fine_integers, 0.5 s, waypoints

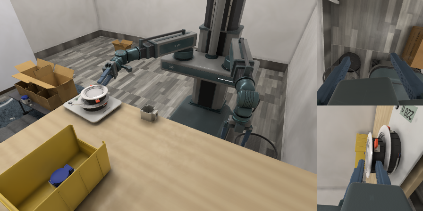R 693 -293 824, 95 28 -12, -11 -4 -99, 21. L 536 300 614, 0 0 -100, 26 -97 0, 80. Camera 1187 304 1262, -68 -40 -61, -50 86 -1
69256,-29312,82363,-14306,10679,-9553,2142,53639,30008,61372,31127,4107,48,8000

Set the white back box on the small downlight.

65823,-30240,83527,-13962,10440,-9700,2142,53632,30030,61387,31124,4105,50,8000
